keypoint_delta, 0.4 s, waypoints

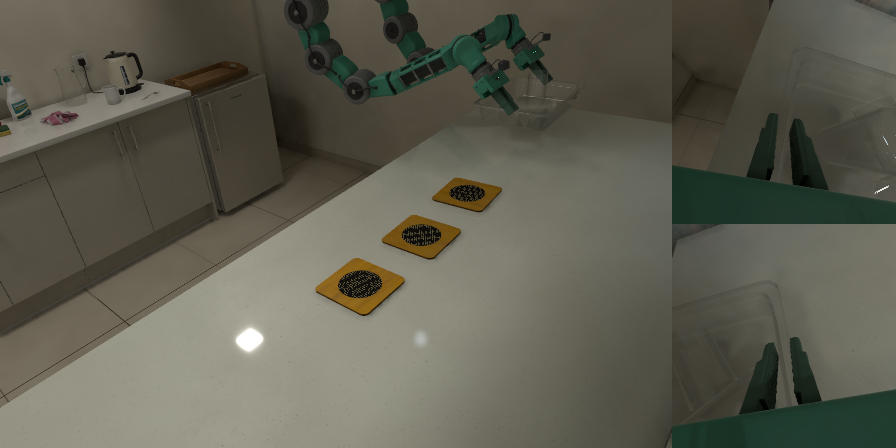R 482 566 1460, 54 70 -46, -66 0 -76, 17. L 671 567 1706, 53 71 -47, -66 -1 -76, 17. Base. Camera 1731, -5 53 85, 100 10 0

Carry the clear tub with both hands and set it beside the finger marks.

R505503482489501486511500512 L505503482511501513489500488 B500500500
